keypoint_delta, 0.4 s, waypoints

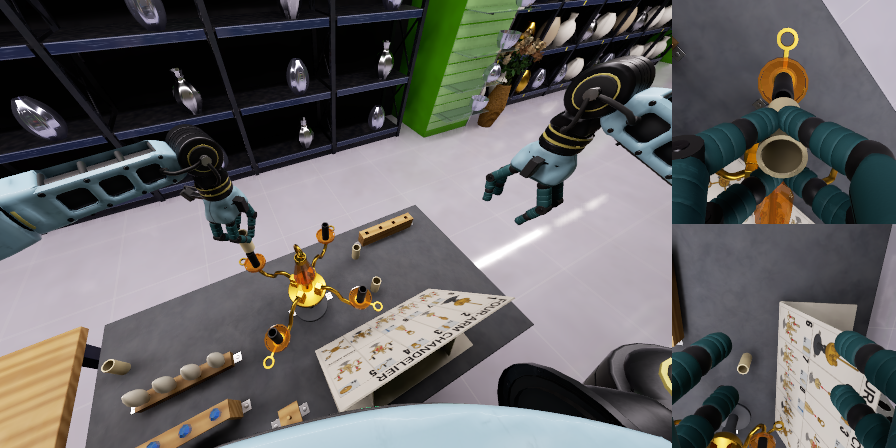R 365 339 338, -1 100 0, 50 1 -87, 58, tips 18 -37 131, 19 37 131, -19 37 131, -19 -37 131. L -222 427 323, 3 100 -2, 25 1 97, 0, tips 20 3 131, 19 -10 130, -19 -7 131, -19 7 130. Base. Head -10 50. Camera 739, 0 77 64, 100 0 0

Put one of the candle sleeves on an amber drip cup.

R499500500497499503502499495t501500500i500500500m500501500r500499500 L496535499498499507496499499t499491496i500512495m500512494r500489495 B500500500
